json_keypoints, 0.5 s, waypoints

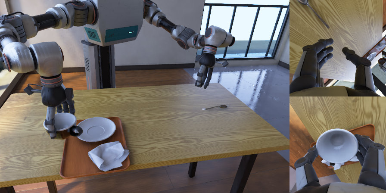R 507 -628 863, -1 1 -100, -65 76 1, 95, tips 0 -59 145, 23 48 147, 0 54 146, -23 49 147. L 691 -10 879, 7 -40 -92, 16 -90 40, 23, tips 0 21 145, 23 -20 147, 0 -20 146, -23 -20 146. Base. Camera 1101 -874 1286, -58 66 -47, 74 68 4
{"right": {"points": [508.3, -629.1, 982.9, 544.5, -671.2, 862.1, 470.0, -584.2, 863.8], "thumb": [0.0, -58.6, 145.1], "index": [23.0, 48.2, 146.8], "middle": [0.0, 53.7, 146.4], "ring": [-23.0, 49.2, 146.8]}, "left": {"points": [682.3, 37.6, 988.5, 694.3, -29.6, 887.4, 687.3, 9.6, 869.9], "thumb": [0.0, 21.4, 144.6], "index": [23.0, -20.0, 146.6], "middle": [0.0, -19.8, 146.3], "ring": [-23.0, -20.1, 146.3]}, "base": [0.0, 0.0, 0.000]}

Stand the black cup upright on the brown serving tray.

{"right": {"points": [610.8, -638.0, 970.3, 638.6, -679.7, 850.4, 582.9, -597.0, 850.2], "thumb": [0.0, -39.1, 146.3], "index": [23.0, 36.6, 146.7], "middle": [0.0, 37.8, 146.4], "ring": [-23.0, 37.5, 146.9]}, "left": {"points": [682.4, 38.1, 988.4, 694.3, -29.3, 887.5, 687.3, 10.0, 869.9], "thumb": [0.0, 21.5, 144.6], "index": [23.0, -20.2, 146.7], "middle": [0.0, -20.2, 146.4], "ring": [-23.0, -20.5, 146.3]}, "base": [-0.1, -0.1, 0.000]}
